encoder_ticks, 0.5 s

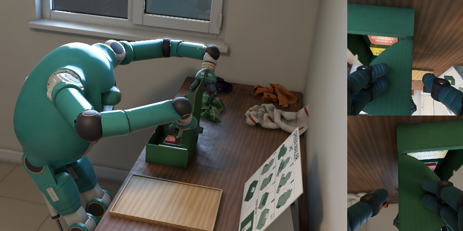R joints 86 77 -56 101 -51 64 37, 497 -139 997, -3 72 -70, -100 -1 3, 43, tips 0 -31 145, 12 29 147, -12 29 146. L joints 73 77 -39 100 -55 71 39, 493 170 995, -2 -72 -69, 100 2 -4, 43, tips 0 31 145, 12 -30 147, -12 -29 146. Torso joints 425. Base. Camera 771 -1723 1787, -18 89 -41, 97 23 7
3030,2929,1411,3196,1469,2781,2467,43,0,-31,145,12,29,147,-12,29,146,2882,2920,1601,3189,1420,2861,2488,43,0,31,145,12,-30,147,-12,-29,146,425,0,0,2048

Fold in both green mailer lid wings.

3067,2866,1391,3210,1421,2748,2546,44,0,-31,145,12,30,147,-12,30,146,2928,2863,1570,3215,1367,2827,2567,44,0,31,145,12,-30,147,-12,-30,146,425,0,0,2048
